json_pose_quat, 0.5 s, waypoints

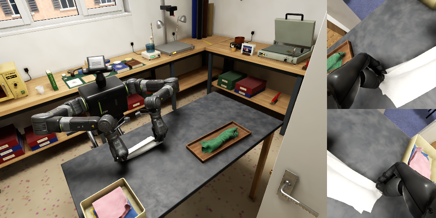R 539 -122 66, -33 8 -94, 94 0 -33, 0, tips 19 44 124, 24 53 127, 8 49 126, -12 47 121, -27 49 109. L 538 87 66, -33 -8 -94, -94 0 33, 0, tips 12 -48 121, 22 -55 126, 5 -57 126, -12 -49 121, -28 -50 109. Base. Camera 1292 -344 823, -70 47 -54, 59 80 -8
{"right": {"position": [0.539, -0.122, 0.066], "rotation": [0.148, -0.700, -0.692, 0.089], "gripper": 0.000, "thumb": [0.019, 0.044, 0.124], "index": [0.024, 0.053, 0.127], "middle": [0.008, 0.049, 0.126], "ring": [-0.012, 0.047, 0.121], "little": [-0.027, 0.049, 0.109]}, "left": {"position": [0.538, 0.087, 0.066], "rotation": [0.145, 0.702, -0.692, -0.092], "gripper": 0.000, "thumb": [0.012, -0.048, 0.121], "index": [0.022, -0.055, 0.126], "middle": [0.005, -0.057, 0.126], "ring": [-0.012, -0.049, 0.121], "little": [-0.028, -0.050, 0.109]}, "base": [0.000, 0.000, 0.000]}

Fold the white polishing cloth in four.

{"right": {"position": [0.568, -0.122, 0.040], "rotation": [0.187, -0.694, -0.682, 0.132], "thumb": [0.019, 0.076, 0.106], "index": [0.018, 0.028, 0.115], "middle": [0.005, 0.037, 0.119]}, "left": {"position": [0.567, 0.087, 0.040], "rotation": [0.185, 0.695, -0.682, -0.133], "thumb": [0.019, -0.072, 0.107], "index": [0.019, -0.036, 0.116], "middle": [0.005, -0.045, 0.121], "little": [-0.028, -0.051, 0.109]}}
